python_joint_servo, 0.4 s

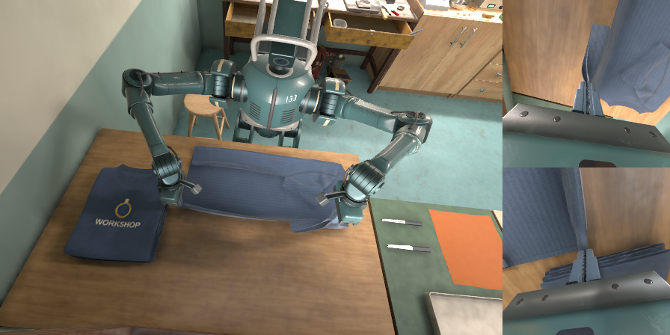R joints 119 46 -123 93 -73 75 -55, 512 -265 886, 8 0 -100, 99 8 8, 4. L joints 123 41 -108 84 -70 93 -44, 516 241 1005, 9 1 -100, -99 -11 -9, 3. Torso joints 265. Base. Camera 813 -7 1663, -54 -3 -84, -17 98 7
right.servo_j([2.085, 0.798, -2.139, 1.622, -1.276, 1.314, -0.955])
right.gripper.move(0.004)
left.servo_j([2.145, 0.716, -1.887, 1.466, -1.221, 1.632, -0.761])
left.gripper.move(0.003)
torso.move(0.265)
base.move(0.000, 0.000, 0.000)

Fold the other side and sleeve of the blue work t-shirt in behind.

right.servo_j([2.118, 0.851, -2.145, 1.715, -1.304, 1.310, -0.910])
right.gripper.move(0.006)
left.servo_j([2.215, 0.805, -1.867, 1.662, -1.199, 1.661, -0.662])
left.gripper.move(0.006)
